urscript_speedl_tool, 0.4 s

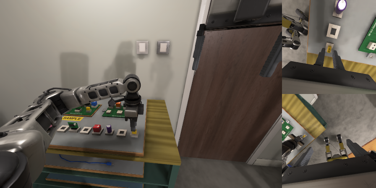R 187 36 219, 0 100 0, 83 0 -55, 110. L -34 326 352, 0 100 0, 9 0 100, 25. Base. Camera 404, 0 42 91, 100 0 0

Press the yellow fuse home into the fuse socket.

speedl(in_tool([0.000, 0.000, 0.000, 0.00, 0.00, 0.00]), a=5) # right
rq_move(0) # right
speedl(in_tool([0.000, 0.001, 0.052, 0.00, 0.00, 0.00]), a=5) # left
rq_move(197) # left
set_base([0.000, 0.000, 0.000])
